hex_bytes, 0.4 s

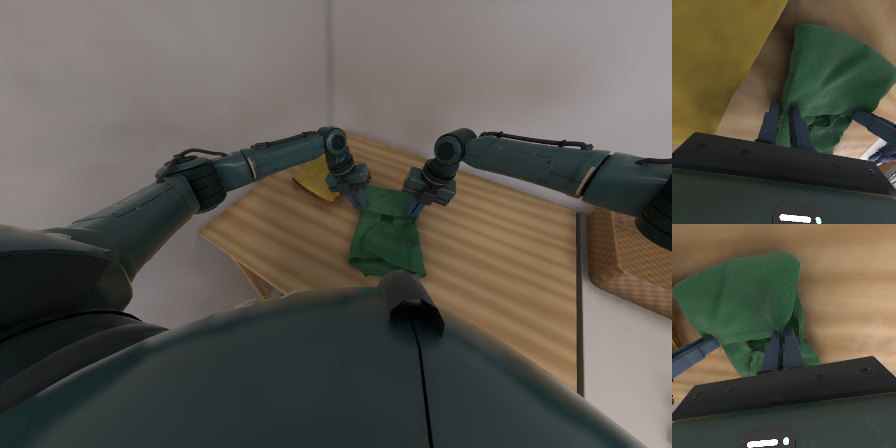R 210 468 403, -14 99 5, 93 15 -33, 5. L 71 490 448, 40 90 -14, 86 -43 -29, 16. Base. Head 14 53. Camera 1276, 0 79 61, 100 0 0

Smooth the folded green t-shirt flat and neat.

800800800800800800F1D8058447F8800800800F1A800800800800800
